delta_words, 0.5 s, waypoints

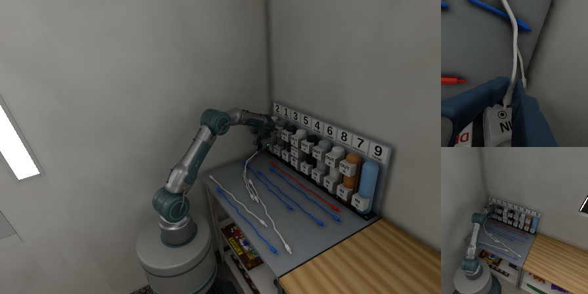R 141 799 1377, -15 90 42, -38 -44 81, 12. Base. Camera 867, -6 48 88, 99 13 0

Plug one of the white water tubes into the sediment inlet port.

R right 21 down 2 away 11 tipaway 0 close 2 B500500500
